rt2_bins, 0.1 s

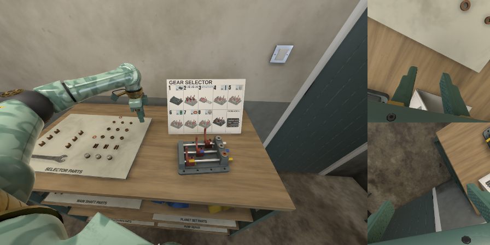R 516 -368 481, 0 0 -100, 0 100 0, 110. L 507 398 137, 0 -1 -100, 86 51 0, 35. Base. Camera 137 31 524, 70 27 -66, 36 -93 0

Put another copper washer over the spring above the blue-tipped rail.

0 128 128 128 128 128 128 0 130 147 129 129 128 129 173 128 128 128
